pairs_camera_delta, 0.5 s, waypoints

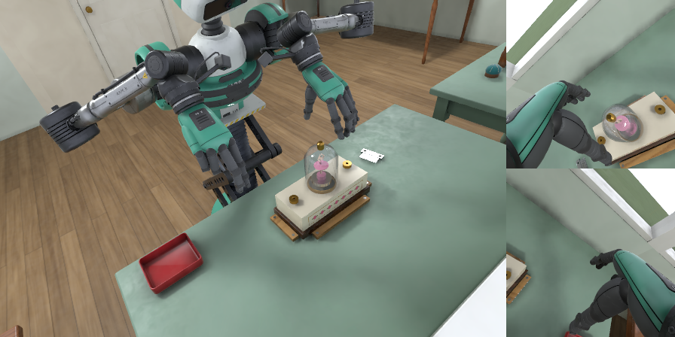R -52 1 610, 16 74 65, 56 47 -68, 96, tips 15 -12 123, 23 106 124, 6 106 125, -10 40 66, -21 39 60. L 169 -106 727, 16 75 65, -57 -47 68, 96, tips 15 12 123, 21 -106 124, 4 -106 125, -13 -107 122, -28 -104 102. Base. Camera 674, -16 -75 -64

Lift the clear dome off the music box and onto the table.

R: position x=+0 y=+0 z=+0 thumb thumb_x=+0 thumb_y=+0 thumb_z=+0 index index_x=-1 index_y=+0 index_z=+0 middle middle_x=-1 middle_y=+0 middle_z=+0 ring ring_x=+0 ring_y=+0 ring_z=+0 little little_x=+0 little_y=+0 little_z=+0 | L: position x=-10 y=+18 z=-4 rotation rx=-0.2 ry=+0.5 rz=+0.2 | base forward=+0 left=-1 turn_left=+0.0
